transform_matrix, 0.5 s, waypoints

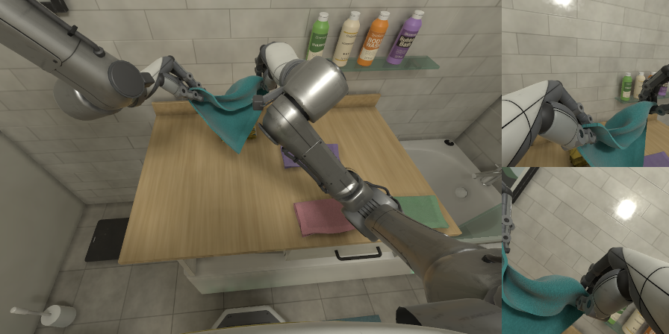R 634 -56 1286, 57 10 -81, 80 14 58, 5, tips 17 42 133, 24 64 135, 7 61 134, -11 58 131. L 614 106 1272, 25 -66 -71, -95 -1 -32, 0, tips 16 -39 136, 25 -53 135, 6 -53 136, -11 -51 132. Base. Head -5 52. Camera 131 25 1590, 61 -7 -79, -8 -100 2
right matrix: -0.173 0.801 0.573 0.634 0.985 0.140 0.102 -0.056 0.001 0.582 -0.813 1.286; gripper: 0.005; thumb: 0.017 0.042 0.133; index: 0.024 0.064 0.135; middle: 0.007 0.061 0.134; ring: -0.011 0.058 0.131
left matrix: -0.207 -0.946 0.250 0.614 -0.755 -0.008 -0.655 0.106 0.622 -0.324 -0.713 1.272; gripper: 0.000; thumb: 0.016 -0.039 0.136; index: 0.025 -0.053 0.135; middle: 0.006 -0.053 0.136; ring: -0.011 -0.051 0.132
base: 0.000 0.000 0.000
head: -0.085 0.908

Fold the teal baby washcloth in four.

right matrix: -0.181 0.805 0.566 0.635 0.983 0.148 0.105 -0.054 0.001 0.575 -0.818 1.283; gripper: 0.000; thumb: 0.017 0.052 0.130; index: 0.023 0.056 0.132; middle: 0.007 0.060 0.133; ring: -0.011 0.059 0.131
left matrix: -0.184 -0.957 0.223 0.615 -0.754 -0.009 -0.657 0.110 0.631 -0.289 -0.720 1.271; thumb: 0.019 -0.060 0.129; index: 0.022 -0.043 0.132; middle: 0.006 -0.047 0.133; ring: -0.011 -0.052 0.132
base: 0.000 0.000 0.001
